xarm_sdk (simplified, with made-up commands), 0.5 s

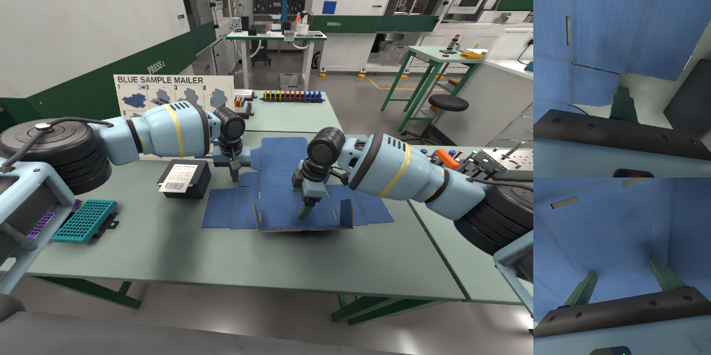R 528 -64 16, -2 17 -99, -99 -12 0, 92. L 611 153 13, 0 3 -100, -13 99 3, 0. Base. Head 5 46. Camera 192 8 460, 69 6 -72, 9 -100 0
right.set_servo_cartesian([527.7, -63.7, 16.1, -179.9, 9.7, -83.3])
right.set_gripper_position(710)
left.set_servo_cartesian([610.8, 152.6, 13.3, 178.1, 0.0, -172.7])
left.set_gripper_position(0)
base.move(0.0, 0.0, 0.0)
head.move(4.9, 46.0)

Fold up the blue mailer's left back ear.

right.set_servo_cartesian([528.1, -64.3, -0.7, -179.9, 9.9, -83.5])
left.set_servo_cartesian([614.1, 138.3, 42.3, 178.7, -0.1, -172.9])
left.set_gripper_position(2)
base.move(0.0, -0.1, 0.0)
